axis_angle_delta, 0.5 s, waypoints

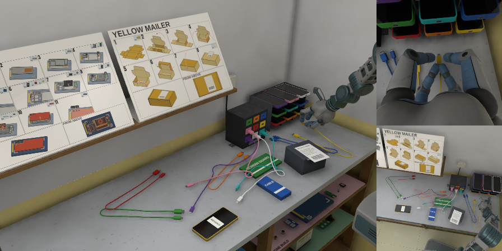R 715 -179 55, 65 6 -76, -47 -76 -46, 17, tips 0 -26 157, 26 0 157, 0 10 156, -9 0 156. Base. Camera -368 1014 854, 78 -41 -47, -47 -88 -1

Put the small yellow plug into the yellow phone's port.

position: 2.5 -7.9 1.0; rotation: -0.07 0.53 0.85 4.6; gripper: 0.1; thumb: 0.0 0.0 0.0; index: 0.0 0.0 0.0; middle: 0.0 -1.9 -1.2; ring: 1.8 0.0 -1.2
base: 0.0 0.0 0.0
